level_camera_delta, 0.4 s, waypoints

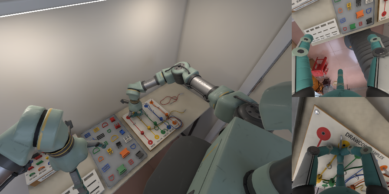R -72 762 545, 0 100 0, 73 0 68, 0, tips 0 -10 132, 7 4 131, -5 3 133. L -207 467 135, 0 100 0, 62 0 78, 142, tips 0 82 147, 71 -41 147, -71 -41 147. Base. Camera 1537, 0 73 69, 100 1 0

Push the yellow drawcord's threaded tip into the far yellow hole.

R500495500t500504498i497498498m505497496 L500500500500500500500 B500500500
